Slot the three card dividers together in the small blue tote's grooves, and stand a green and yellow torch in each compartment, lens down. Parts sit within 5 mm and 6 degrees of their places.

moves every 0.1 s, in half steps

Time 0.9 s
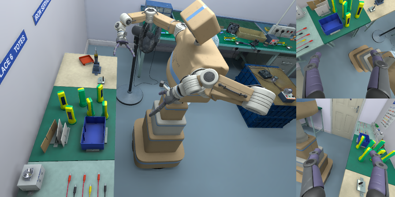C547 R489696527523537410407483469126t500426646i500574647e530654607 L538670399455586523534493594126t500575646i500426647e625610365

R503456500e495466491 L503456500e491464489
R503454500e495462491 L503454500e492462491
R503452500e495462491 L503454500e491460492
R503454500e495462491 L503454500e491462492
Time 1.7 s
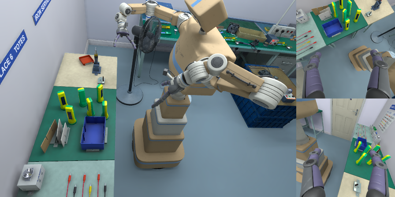C547 R489679527523537410407483469126t500426646i500574647e529640605 L538653399455587523534493594126t500575646i500426647e622596361

R503464500e491470487 L503466500e488470486
R503478500e491482487 L503480500e487484488
Re494496490 L503492500e491496492
hold
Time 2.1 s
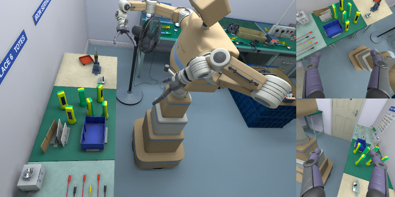C547 R489674527523537410407483469126t500426646i500574647e528636603 L538648399455587523534493594126t500575646i500426647e621592359

hold
hold
hold
B501501502
B505503508
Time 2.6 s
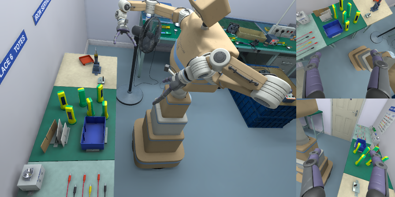C547 R489674527524537410407483468126t500426646i500574647e527636602 L538648399455587522534493594126t500575646i500426647e621592359

B511505517
B517508526
B523512535
B527515542
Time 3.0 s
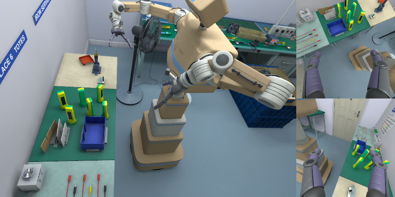C547 R480674516530537412409483462126t500426646i500574647e514636593 L538648391454587519528494596126t500575646i500426647e623592357

B532518550
B536520557
B540522563
R503498497 B542524567
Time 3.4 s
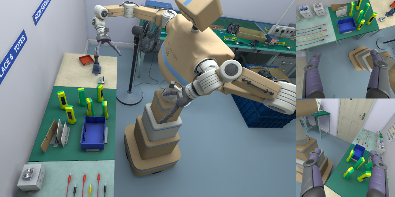C547 R464674487543537418416483448126t500426646i500574647e485636569 L542648373451587512512493599126t500575646i500426647e631592353

B544526571
B546527574
B547527575
B548528575
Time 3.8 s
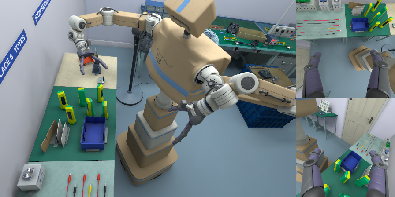C547 R451674445560537429429483432126t500426646i500574647e454636530 L550648350450587501491493599126t500575646i500426647e642592349

B546527573
B546527572
B543525569
B540523563
